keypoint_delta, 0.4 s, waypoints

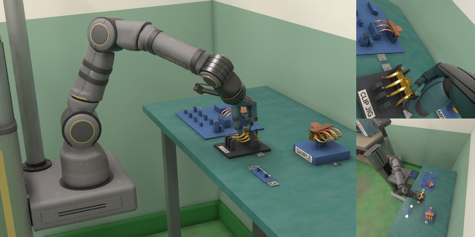R 145 533 1453, 2 100 4, 74 -4 68, 11, tips 13 22 104, 14 55 104, 5 36 62. Base. Camera 1399, -2 32 95, 100 5 0

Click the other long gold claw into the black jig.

R498516498499500495512498504t499495500i499506501m500500501 B500500500
